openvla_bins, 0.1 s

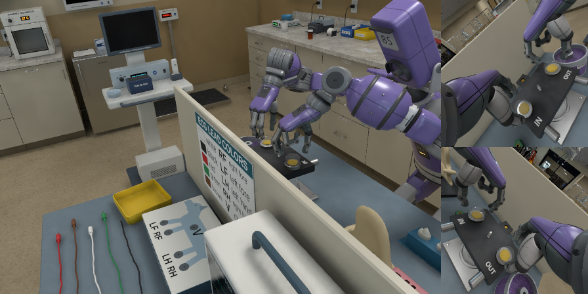R 143 -51 1108, 9 88 46, -67 39 -63, 50, tips 15 14 125, 24 79 125, 6 79 125, -10 41 62. L 201 7 983, 8 89 46, 100 -6 -6, 50, tips 15 -14 125, 24 -79 126, 6 -79 126, -10 -41 62. Base. Camera 679, -10 -88 -47

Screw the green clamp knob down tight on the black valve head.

122 124 139 129 131 129 133 128 128 128 128 128 128 128 128 128 128 128 128 131 131 121 128 123 125 136 128 128 128 128 128 128 128 128 128 128 128 128 128 128 128
